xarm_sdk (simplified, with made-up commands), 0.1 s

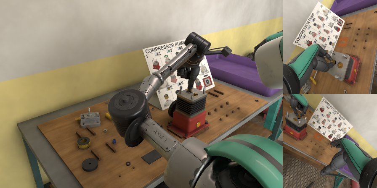R 416 -345 286, 1 1 -100, 98 19 1, 96, tips 15 -12 123, 21 106 124, 4 106 125, -13 107 122, -28 104 102. L 541 -72 193, 1 1 -100, -86 52 0, 0, tips 14 -37 124, 16 -55 125, 7 -45 64, -10 -42 57, -22 -42 52. Base. Camera -82 492 578, 78 -43 -46, -48 -87 1
right.set_servo_cartesian([416.1, -345.4, 286.3, 179.6, -0.3, 101.0])
right.set_gripper_position(850)
right.move_thumb(14.8, -12.1, 123.0)
right.move_index(20.7, 106.1, 124.1)
right.move_middle(3.8, 106.3, 125.5)
right.move_ring(-12.8, 107.1, 121.8)
right.move_little(-28.0, 104.2, 102.2)
left.set_servo_cartesian([541.3, -72.0, 193.3, -179.8, 1.1, -121.0])
left.set_gripper_position(0)
left.move_thumb(14.3, -37.0, 123.7)
left.move_index(16.2, -54.9, 125.5)
left.move_middle(6.5, -44.9, 63.8)
left.move_ring(-10.4, -42.4, 56.7)
left.move_little(-21.7, -41.8, 51.5)
base.move(0.0, 0.0, 0.0)

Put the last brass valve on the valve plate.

right.set_servo_cartesian([416.2, -345.3, 286.3, 179.6, -0.3, 101.0])
right.move_thumb(14.8, -12.2, 123.5)
right.move_index(20.6, 106.2, 124.2)
right.move_middle(3.9, 106.8, 125.4)
right.move_ring(-12.7, 107.2, 121.7)
left.set_servo_cartesian([541.0, -72.5, 188.5, -179.8, 1.1, -121.0])
left.move_thumb(15.1, -44.7, 121.2)
left.move_index(17.6, -46.7, 122.6)
left.move_middle(6.5, -44.8, 63.6)
left.move_ring(-10.6, -42.6, 56.5)
left.move_little(-21.3, -41.8, 51.5)
